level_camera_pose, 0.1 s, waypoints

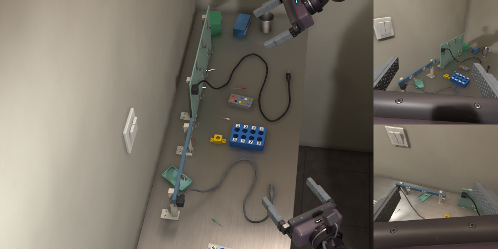R 128 1053 1168, -86 50 -11, -15 -3 99, 110. L 153 1162 733, -46 7 89, 89 10 45, 110. Camera 2381, -5 77 63, 100 7 0
R532763542414550489485497599110 L538790433454507589589510545110

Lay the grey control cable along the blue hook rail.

hold
